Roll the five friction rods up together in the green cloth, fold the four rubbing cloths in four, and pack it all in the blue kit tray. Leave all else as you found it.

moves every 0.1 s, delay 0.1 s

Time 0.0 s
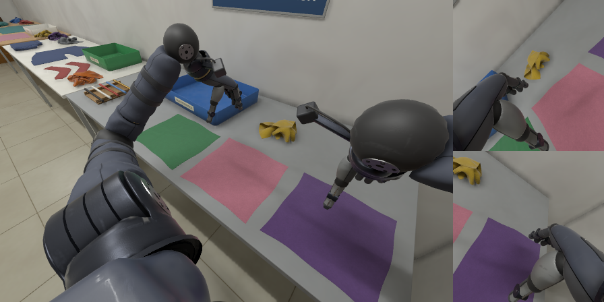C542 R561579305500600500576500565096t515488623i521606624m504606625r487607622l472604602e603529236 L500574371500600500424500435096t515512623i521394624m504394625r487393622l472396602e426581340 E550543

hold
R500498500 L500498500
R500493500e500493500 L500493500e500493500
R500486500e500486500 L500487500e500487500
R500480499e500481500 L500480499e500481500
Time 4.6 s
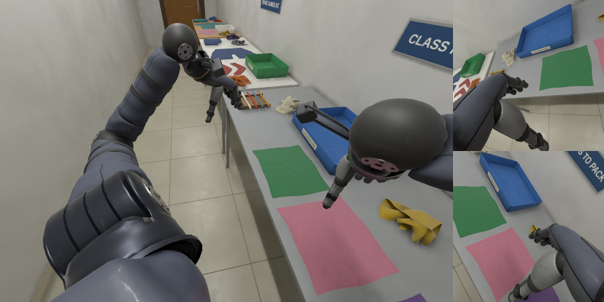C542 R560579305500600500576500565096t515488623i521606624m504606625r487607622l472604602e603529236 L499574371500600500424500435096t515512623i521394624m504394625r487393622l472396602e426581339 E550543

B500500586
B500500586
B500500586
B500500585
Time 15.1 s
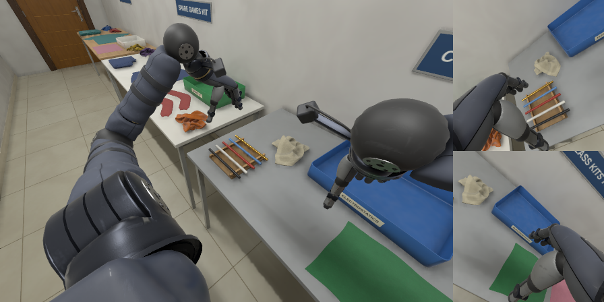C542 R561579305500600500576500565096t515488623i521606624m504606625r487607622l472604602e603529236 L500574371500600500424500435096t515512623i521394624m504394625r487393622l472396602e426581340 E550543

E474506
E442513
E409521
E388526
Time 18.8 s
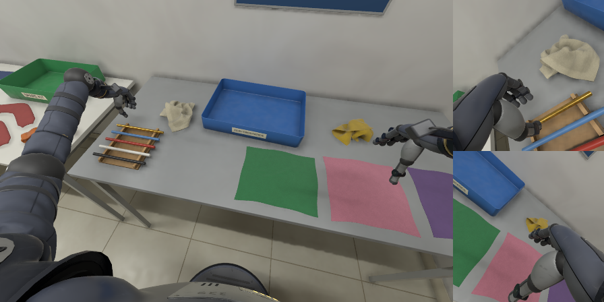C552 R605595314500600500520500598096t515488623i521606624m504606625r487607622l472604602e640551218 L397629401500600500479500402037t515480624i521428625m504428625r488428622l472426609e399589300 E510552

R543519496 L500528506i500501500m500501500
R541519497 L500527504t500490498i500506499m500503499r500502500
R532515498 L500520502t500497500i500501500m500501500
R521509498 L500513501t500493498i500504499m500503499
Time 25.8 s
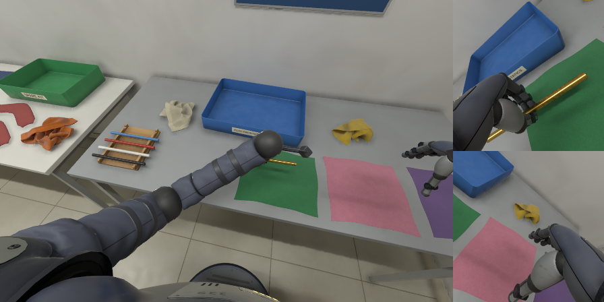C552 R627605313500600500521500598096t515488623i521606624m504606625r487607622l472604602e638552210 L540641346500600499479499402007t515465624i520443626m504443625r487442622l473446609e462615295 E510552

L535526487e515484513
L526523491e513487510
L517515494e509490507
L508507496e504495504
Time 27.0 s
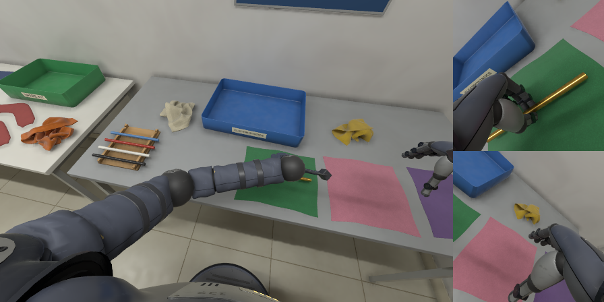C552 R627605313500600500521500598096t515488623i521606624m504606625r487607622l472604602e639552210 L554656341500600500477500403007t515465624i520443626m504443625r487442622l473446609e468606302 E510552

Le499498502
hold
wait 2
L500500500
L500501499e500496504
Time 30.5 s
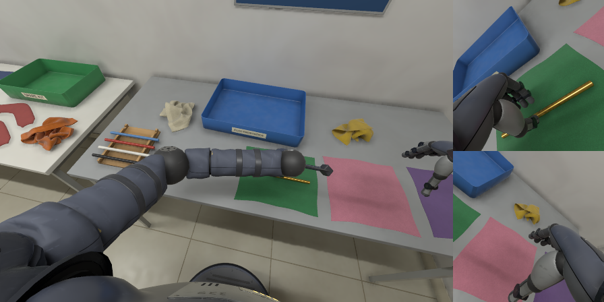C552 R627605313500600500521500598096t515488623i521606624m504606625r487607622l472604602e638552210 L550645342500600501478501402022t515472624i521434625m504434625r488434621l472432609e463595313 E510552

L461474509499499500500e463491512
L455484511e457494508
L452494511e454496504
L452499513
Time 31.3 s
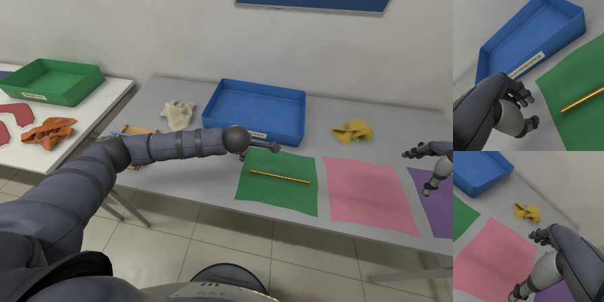C552 R627605313500600500521500598096t515488623i521606624m504606625r487607622l472604602e639552210 L511637352500600500479500402023t515472624i521434626m504434625r488434621l472432609e425590314 E510552

L453500517e460489491
L454500517e462490488
L454500518e464489487
L454500518e467488486
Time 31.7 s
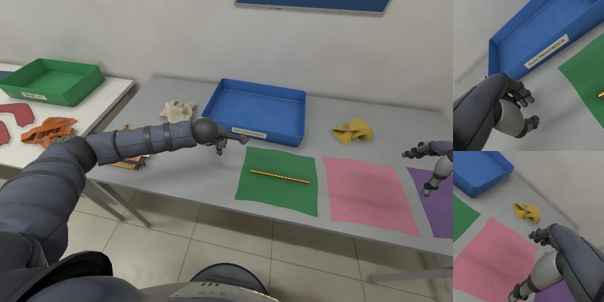C552 R627605313500600500521500598096t515488623i521606624m504606625r487607622l472604602e639552210 L490637360500600500479500402023t515472624i521434626m504434625r488434621l472432609e408585309 E510552

L454500519e469488485
L454500518e471488485
L453500518e473488485
L454499519e476488485
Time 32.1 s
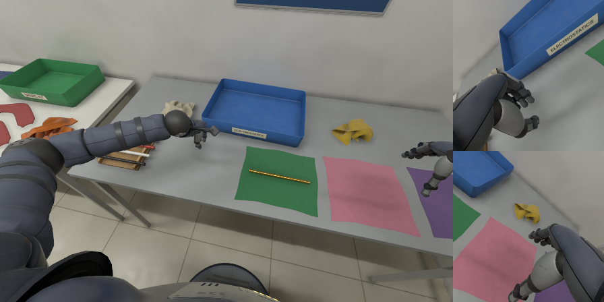C552 R627605313500600500521500598096t515488623i521606624m504606625r487607622l472604602e639552210 L470637367500600500479500402023t515472624i521434626m504434625r488434621l472432609e395579303 E510552

L454499519e479489485
L454500518e481488486
L454501517
L454500517
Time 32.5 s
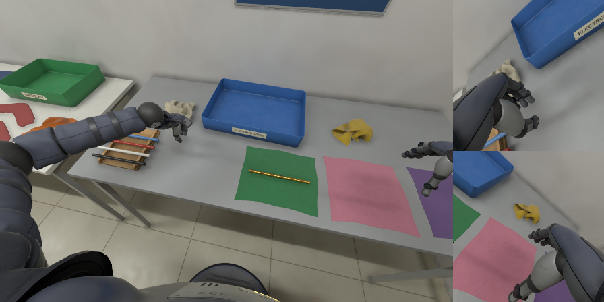C552 R627605313500600500521500598096t515488623i521606624m504606625r487607622l472604602e639552210 L450637375500600500479500402023t515472624i521434626m504434625r488434621l472432609e387575297 E510552

L454500517
L453500517
L453500516
L453500514
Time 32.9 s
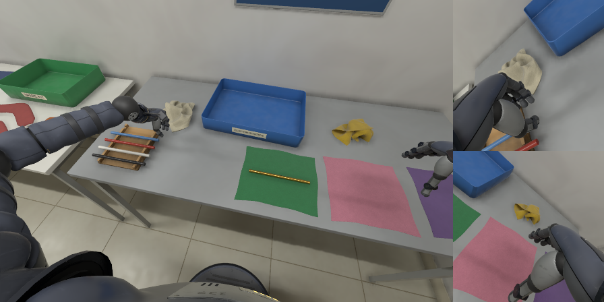C552 R627605313500600500521500598096t515488623i521606624m504606625r487607622l472604602e639552210 L430637382500600500479500402023t515472624i521434626m504434625r488434621l472432609e382572292 E510552

L452500514
L452501513
L453504512e498496498
L456514510
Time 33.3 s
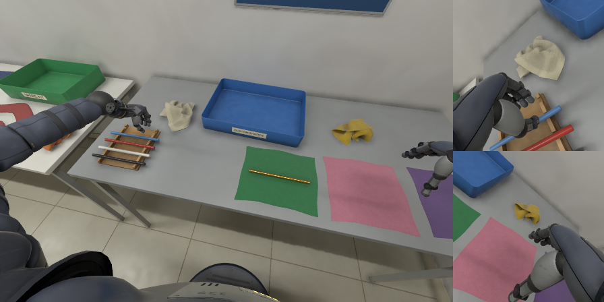C552 R627605313500600500521500598096t515488623i521606624m504606625r487607622l472604602e639552210 L409638388500600500479500402023t515472624i521434626m504434625r488434621l472432609e381570291 E510552

L461522509
L472522506
L482514504
L492507501
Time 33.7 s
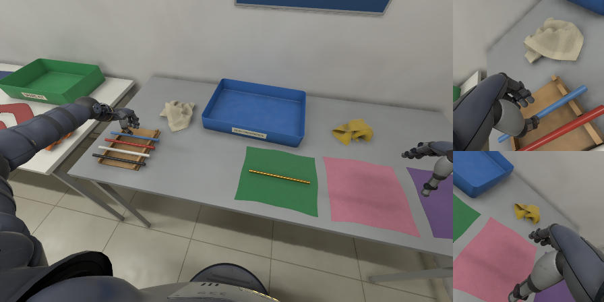C552 R627605313500600500521500598096t515488623i521606624m504606625r487607622l472604602e639552210 L396646391500600499479499402024t515472624i521434626m504434625r488434621l472432609e383574292 E510552

L497501500
hold
hold
L500505501
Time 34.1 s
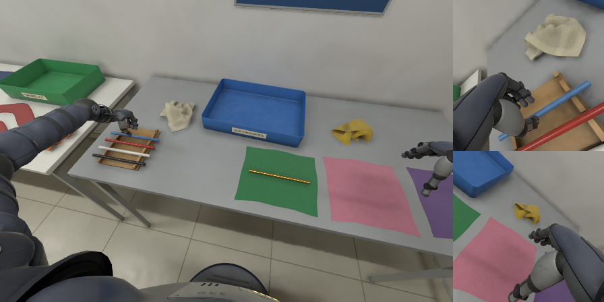C552 R627605313500600500521500598096t515488623i521606624m504606625r487607622l472604602e639552210 L395647391500600500479500402024t515472624i521434626m504434625r488434621l472432609e383574292 E510552

L500511501i500501500m500501500
L501516500
L501518500
L500515500
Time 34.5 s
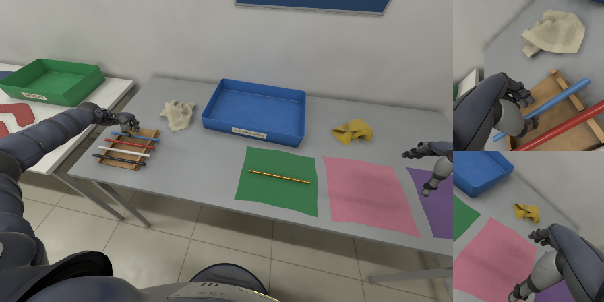C552 R627605313500600500521500598096t515488623i521606624m504606625r487607622l472604602e639552210 L395653391500600500479500402023t515472624i521435625m504435625r488434621l472432609e385577293 E510552

L500510500
L500504500
hold
L500500500
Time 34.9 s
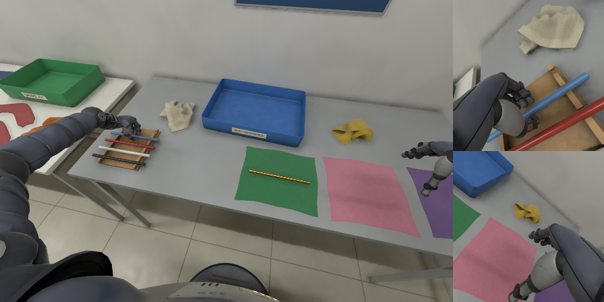C552 R627605313500600500521500598096t515488623i521606624m504606625r487607622l472604602e639552210 L395655391500600500479500402023t515472624i521435625m504435625r488434621l472432609e386579294 E510552

hold
Lt500497500i500505500m500504500r500503500l500505500
Lt500496500m500505500r500504500
Li500506500m500505500r500504500l500506500
Lt500497501i500506500m500505500r500504500l500506500
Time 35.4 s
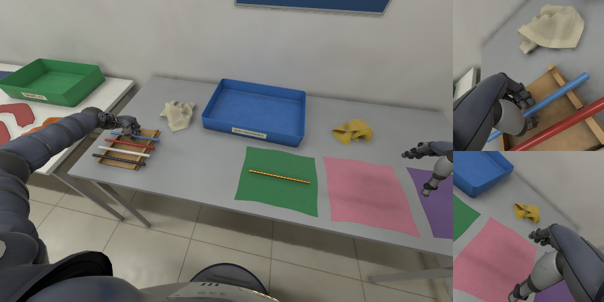C552 R627605313500600500521500598096t515488623i521606624m504606625r487607622l472604602e639552210 L395656391500600500479500402014t515469624i521440626m504439625r488437621l472437609e387579294 E510552

Lt500497501i500506500m500505500r500504500l500506500
Lt500496500i500506500m500506500r500504500l501506500
Lt500500499i500501499m500506499r500504500l501506500
Lt500493498i500504498m500501499r500509500l500505500
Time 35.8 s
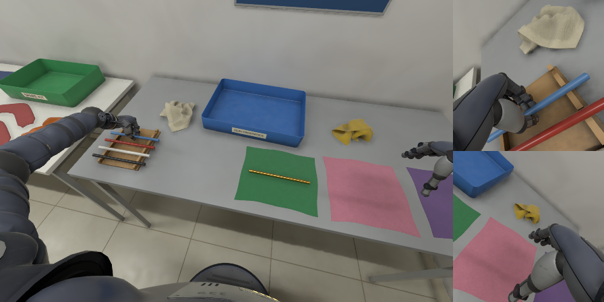C552 R627605313500600500521500598096t515488623i521606624m504606625r487607622l472604602e639552210 L395655391500600500479500402010t515469625i521444626m504444626r488442621l472445609e386579294 E510552

Lt501485496i499507497m500502498
Lt502479494i499510497m500503498
Lt502479493m500504498
Lr501505498
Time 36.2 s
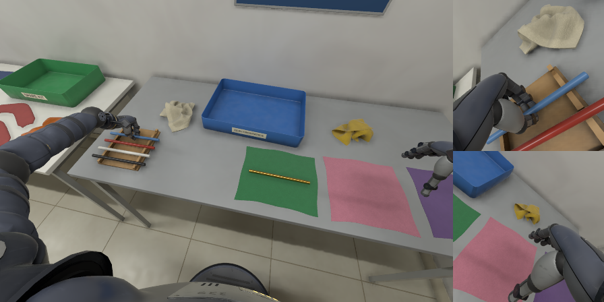C552 R627605313500600500521500598096t515488623i521606624m504606625r487607622l472604602e639552210 L395655391500600500479500402008t515467625i521444626m504444625r487445623l472448609e387579294 E510552

Li499510496
Lt501481494
hold
hold
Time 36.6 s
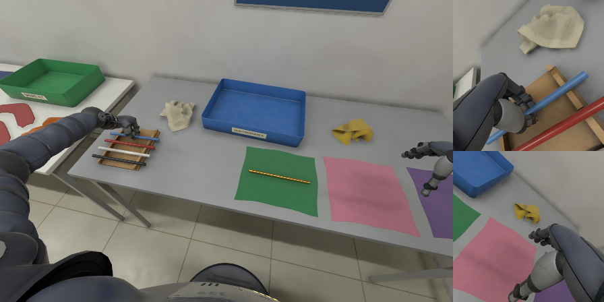C552 R627605313500600500521500598096t515488623i521606624m504606625r487607622l472604602e639552210 L395655391500600500479500402008t515467625i520444626m504444625r487446623l472448609e387579294 E510552

L500487500501499500500
L502474499
L510464496
L522463492500500499500
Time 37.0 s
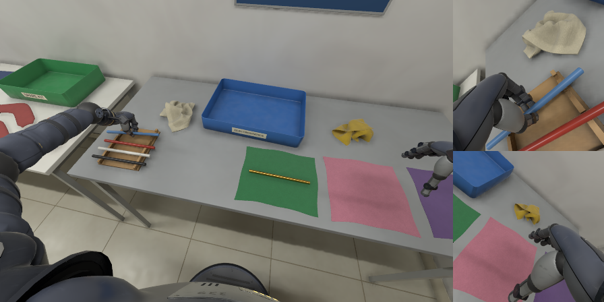C552 R627605313500600500521500598096t515488623i521606624m504606625r487607622l472604602e639552210 L397646390500600501479501402008t516466625i520443626m504444625r488447622l472448609e383574291 E510552

L533471489i500512495e489483492
L541482487501500500500e493488495
L545492485502500499500
L546498483503500498500
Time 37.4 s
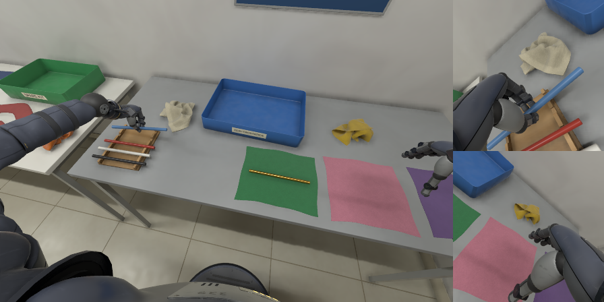C552 R627605313500600500521500598096t515488623i521606624m504606625r487607622l472604602e639552210 L413637385500600503479503402007t516467625i521444626m504444625r488447622l472448609e379569289 E510552

L546501481504500499500
L546500481504500499500
L546500481504500499500t499482493i500512496r500504498
L546500482504500499500
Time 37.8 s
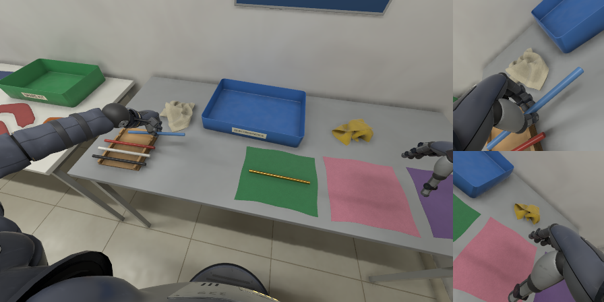C552 R627605313500600500521500598096t515488623i521606624m504606625r487607622l472604602e639552210 L434637378501600509479509403007t516467625i521443626m504444625r487447622l472448609e379572288 E510552

L546501482504500498500
L545501481503500498500e509511508
L545500481503500499500
L546500481504500499500
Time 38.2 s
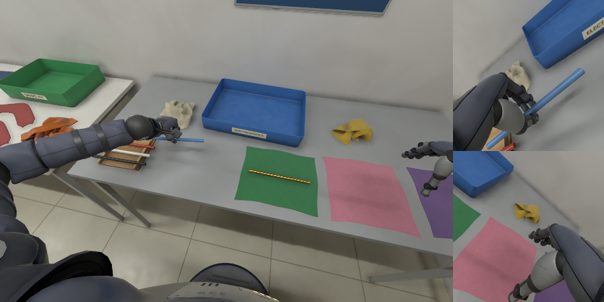C552 R627605313500600500521500598096t515488623i521606624m504606625r487607622l472604602e639552210 L454637370503599515480515403008t516467624i522444626m504445625r487448622l472448609e384577291 E510552

L546501480504501499500
L546501481503501499500
L545501481503500499500e524519514
L546501481504500499500t498482494i499511496m500502499r501504498e527519514
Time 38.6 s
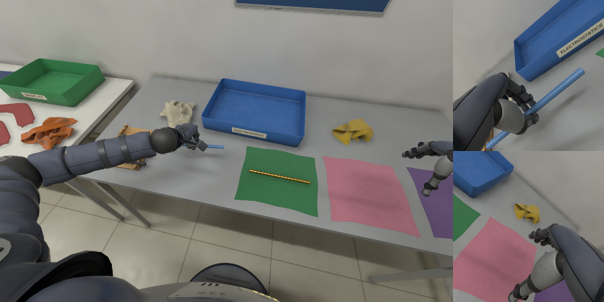C552 R627605313500600500521500598096t515488623i521606624m504606625r487607622l472604602e639552210 L474638362505598520479520404008t516467624i522444626m504445625r487448622l472448609e392586296 E510552

L546501482504500500500
L546501481503500500500
L546501482503500499500
L546501483504501499500e538520511
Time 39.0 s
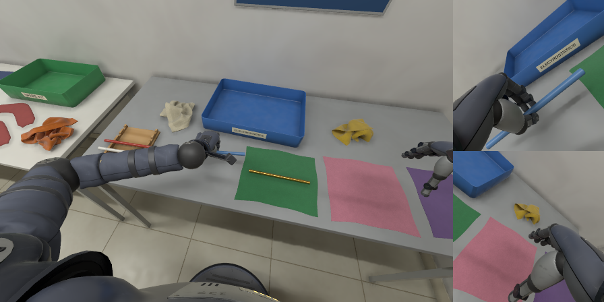C552 R627605313500600500521500598096t515488623i521606624m504606625r487607622l472604602e639552210 L494638354506597525480526406008t516467625i522444626m504445625r487448622l472448609e407596301 E510552

L546502483504501499500e540518510
L546501483504500499500e542517507
L546502484504500499500e544516505
L546502485504500499500e545514503
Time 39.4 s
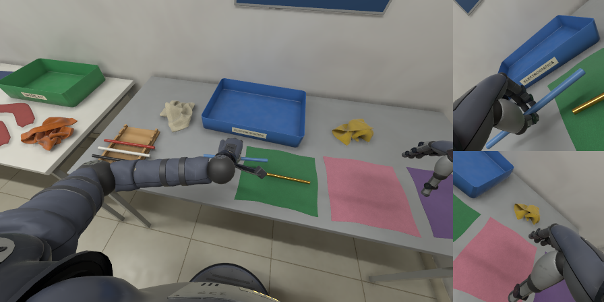C552 R627605313500600500521500598096t515488623i521606624m504606625r487607622l472604602e639552210 L514639347507595531480532407008t516467625i522444626m504445625r487448622l472448609e425603305 E510552

L547502485504500499500e546512501
L547502486504500499500e547510499
L547506487504501499500e546509496
L546510489504501499500e545508493
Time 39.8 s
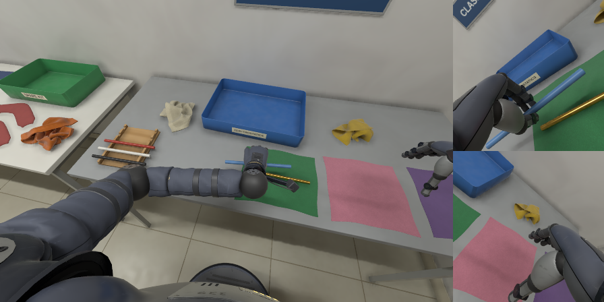C552 R627605313500600500521500598096t515488623i521606624m504606625r487607622l472604602e639552210 L535640342508593537480538410008t516467625i522444626m504445625r487448622l472448609e445608304 E510552

L543519490504500499500e542508489
L537525491503500499500e537508487
L527522493502500499500t497482494i498511496m501502499
L518514496
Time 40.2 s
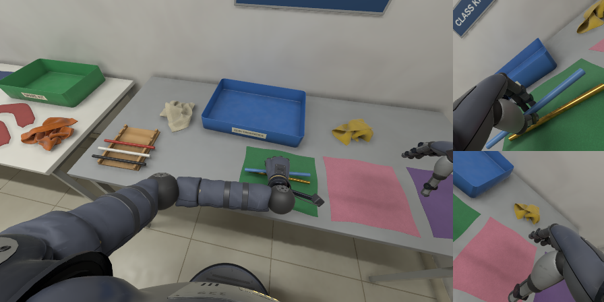C552 R627605313500600500521500598096t515488623i521606624m504606625r487607622l472604602e638552210 L551649338509591541480542411008t516467625i522444626m504445625r487448622l472448609e460611300 E510552

L508507498
hold
L499500500501500500500
hold
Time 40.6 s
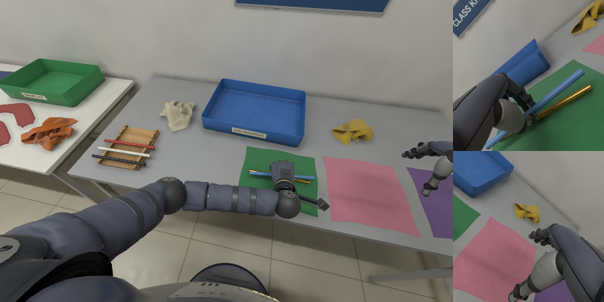C552 R627605313500600500521500598096t515488623i521606624m504606625r487607622l472604602e639552210 L554651338509590542480543412008t515467625i520444626m504445625r487448622l472448609e463612298 E510552

hold
L500502499
L500506499
L499510498499501500500
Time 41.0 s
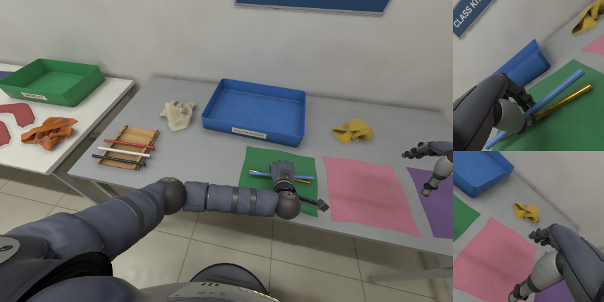C552 R627605313500600500521500598096t515488623i521606624m504606625r487607622l472604602e639552210 L554652338509590542480543412008t515467625i520444626m504445625r487448622l472448609e463612298 E510552

L499511498
L499510498
L499506498
L500503499m500501500r501505497
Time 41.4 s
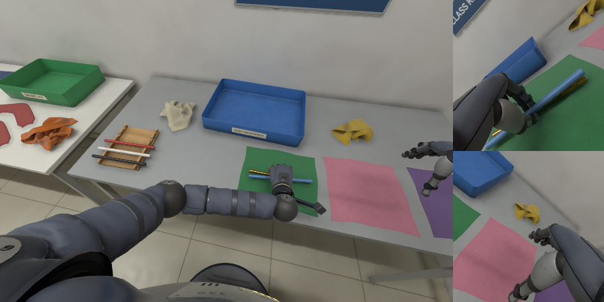C552 R627605313500600500521500598096t515488623i521606624m504606625r487607622l472604602e639552210 L553656337509591541480542412008t515467625i520444626m504445625r487448622l472448609e463614297 E510552

hold
hold
hold
L500499501500502500500r501503498
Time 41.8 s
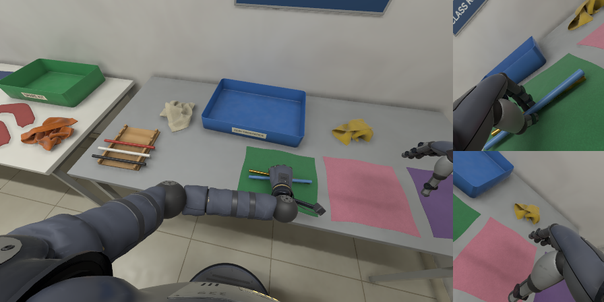C552 R627605313500600500521500598096t515488623i521606624m504606625r487607622l472604602e639552210 L553657337509591541480542412008t515467625i520444626m504445625r487448621l472448609e463614296 E510552

L500499501500504501500
L500499502501505503500
L499499502501506503500
L499499501501505502500
